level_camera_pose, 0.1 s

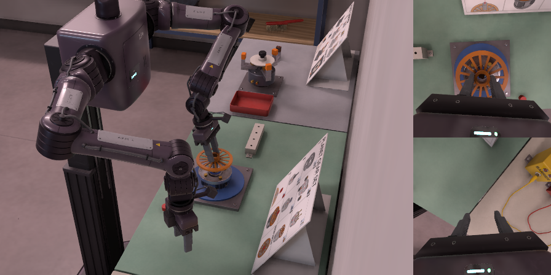R -82 1095 1048, 0 100 0, 45 0 -89, 56. L 6 1152 1503, 24 97 -11, -42 0 -91, 35. Base. Camera 1289, -1 58 81, 100 2 0
R480774512500600500545500411056 L501788626524597489458500409035 B500500500

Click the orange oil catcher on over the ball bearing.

L502790626524597489458500409024
